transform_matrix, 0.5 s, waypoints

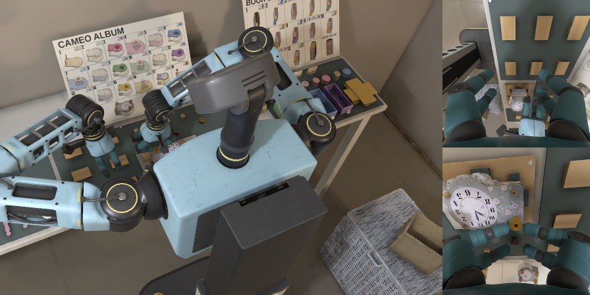R 403 30 54, 14 -1 -99, 6 100 0, 17, tips 19 -17 109, 19 16 109, -19 17 109, -19 -16 109. L 349 188 140, 0 -18 -98, 100 -1 0, 70, tips 19 43 131, 19 -43 131, -19 -43 131, -19 43 131. Base. Camera -371 351 1204, 48 -36 -80, -46 -88 12
right matrix: -0.989 0.057 0.137 0.403 0.056 0.998 -0.009 0.030 -0.137 -0.001 -0.991 0.054; gripper: 0.017; thumb: 0.019 -0.017 0.109; index: 0.019 0.016 0.109; middle: -0.019 0.017 0.109; ring: -0.019 -0.016 0.109
left matrix: 0.010 1.000 -0.001 0.349 0.984 -0.010 -0.175 0.188 -0.175 0.001 -0.985 0.140; gripper: 0.070; thumb: 0.019 0.043 0.131; index: 0.019 -0.043 0.131; middle: -0.019 -0.043 0.131; ring: -0.019 0.043 0.131
base: 0.000 0.000 0.000

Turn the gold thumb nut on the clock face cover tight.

right matrix: -0.953 0.274 0.129 0.402 0.271 0.962 -0.040 0.026 -0.135 -0.003 -0.991 0.054; gripper: 0.009; thumb: 0.019 -0.013 0.108; index: 0.019 0.012 0.109; middle: -0.019 0.007 0.109; ring: -0.019 -0.008 0.109
left index: 0.019 -0.043 0.132
